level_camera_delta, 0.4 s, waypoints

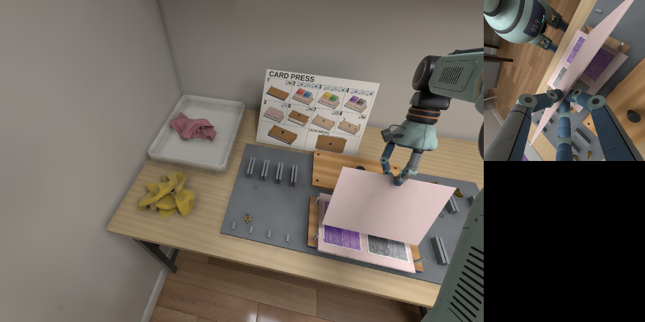R 398 484 318, -11 86 -50, 20 51 84, 0, tips 0 -11 146, 6 3 146, -5 3 147. Base. Camera 738, 0 79 61, 100 0 0

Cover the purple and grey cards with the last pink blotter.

R488526452500499498501t500512493i485492490m516491489 B500500500
